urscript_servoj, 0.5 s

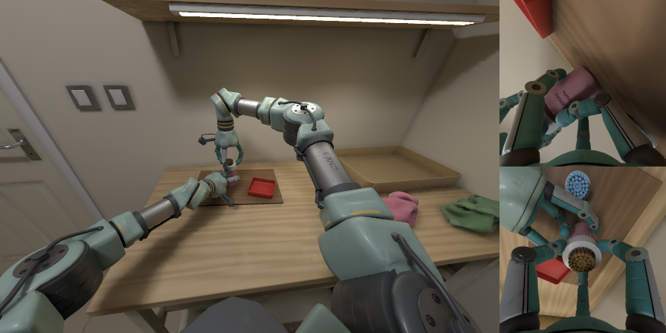R joints 113 38 -113 59 -107 112 -152, 605 -364 107, 1 0 -100, 69 -72 0, 52, tips 0 -34 146, 28 16 145, -30 18 146. L joints 82 -15 -95 58 -136 26 -149, 597 -352 33, 45 -79 -42, -20 37 -91, 55, tips 0 -28 100, 34 -18 153, -35 -18 153. Torso joints 246. Base. Head -39 31. Camera 96 -60 454, 66 -54 -52, -63 -77 0
servoj([1.9656, 0.6645, -1.9692, 1.0337, -1.8739, 1.9485, -2.6533]) # right
rq_move(162) # right
set_thumb([0.000, -0.034, 0.146]) # right
set_index([0.028, 0.016, 0.145]) # right
set_middle([-0.030, 0.018, 0.146]) # right
servoj([1.4277, -0.2616, -1.6546, 1.0170, -2.3730, 0.4502, -2.6043]) # left
rq_move(157) # left
set_thumb([0.000, -0.028, 0.100]) # left
set_index([0.034, -0.018, 0.153]) # left
set_middle([-0.035, -0.018, 0.153]) # left
set_torso([0.246])
set_base([0.000, 0.000, 0.0000])
set_head([-0.6854, 0.5446])

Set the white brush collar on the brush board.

servoj([1.9803, 0.6570, -1.9905, 1.0187, -1.8524, 1.9572, -2.8993]) # right
rq_move(189) # right
set_thumb([0.000, -0.014, 0.138]) # right
set_index([0.004, 0.002, 0.134]) # right
set_middle([-0.004, 0.001, 0.133]) # right
servoj([1.4282, -0.2654, -1.6600, 1.0102, -2.3615, 0.4498, -2.6103]) # left
rq_move(185) # left
set_index([0.020, -0.013, 0.150]) # left
set_middle([-0.020, -0.013, 0.151]) # left
set_base([0.000, 0.000, 0.0002])
